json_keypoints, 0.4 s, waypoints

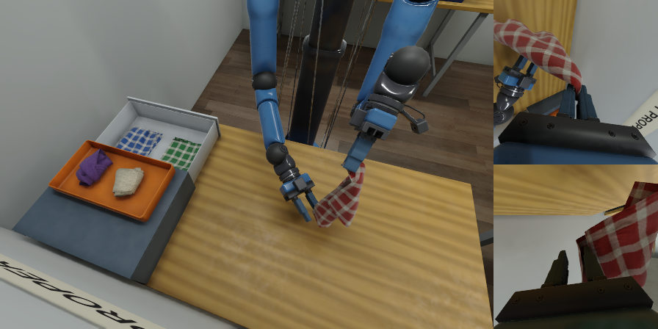R 593 129 163, 64 73 -24, -75 66 0, 32. L 561 159 419, 72 -18 -67, 68 1 73, 10. Base. Camera 909 60 885, -49 -22 -84, -35 94 -4
{"right": {"points": [515.9, 42.1, 192.6, 612.4, 112.1, 163.3, 573.8, 146.3, 163.2]}, "left": {"points": [474.9, 180.1, 499.1, 571.6, 159.0, 429.7, 551.0, 158.6, 407.6]}, "base": [0.0, 0.0, 0.000]}

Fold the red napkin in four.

{"right": {"points": [522.1, 47.4, 190.0, 618.6, 117.3, 160.7, 580.0, 151.5, 160.6]}, "left": {"points": [474.8, 180.0, 499.2, 570.7, 158.9, 428.9, 551.7, 158.5, 408.6]}}
